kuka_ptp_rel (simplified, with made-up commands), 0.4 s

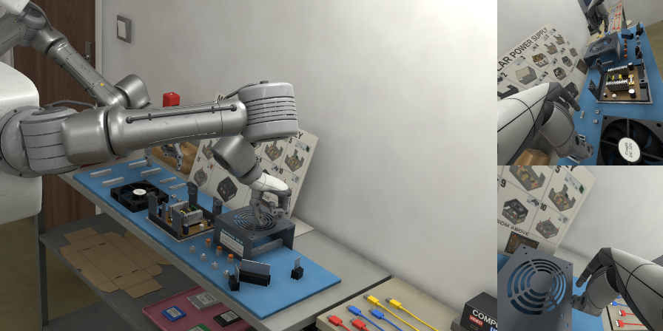R joints 93 61 -105 104 -128 63 -80, 648 -263 126, 5 -5 -100, 93 -37 6, 9, tips 15 30 133, 17 64 134, 7 47 79, -11 43 71. L joints 83 64 -105 113 61 -23 34, 637 167 112, 0 -1 -100, -63 78 -1, 46, tips 12 -8 134, 16 -93 135, 7 -47 80, -11 -44 71. Torso joints 782. Base. Camera -435 -1270 922, 64 65 -41, 74 -67 9

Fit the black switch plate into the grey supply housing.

R: PTP_REL {A1 -0.66, A2 -1.29, A3 0.55, A4 -2.77, A5 2.47, A6 7.97, A7 8.02}
R: GRIP(7.2)
R: SET_thumb({thumb_x 0.2, thumb_y 3.8, thumb_z 0.4})
R: SET_index({index_x -0.7, index_y -1.1, index_z -0.4})
L: PTP_REL {A1 -0.10, A2 0.01, A3 0.02, A4 -0.03, A5 -0.08, A6 0.03, A7 -0.01}
L: GRIP(45.5)
